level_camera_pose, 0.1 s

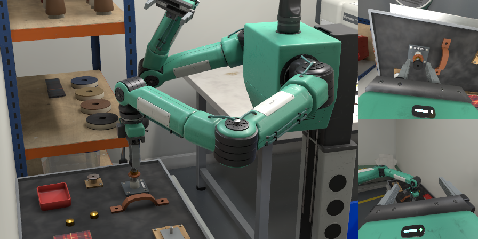R -46 340 1754, -33 11 -94, -89 -36 27, 110. L -137 715 1510, 0 100 1, 25 1 -97, 41. Camera 817, 0 37 93, 100 1 0
R488585689467511406411464527110 L466679627500600501525501403041

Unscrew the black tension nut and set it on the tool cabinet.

L466679627501600501487501401041
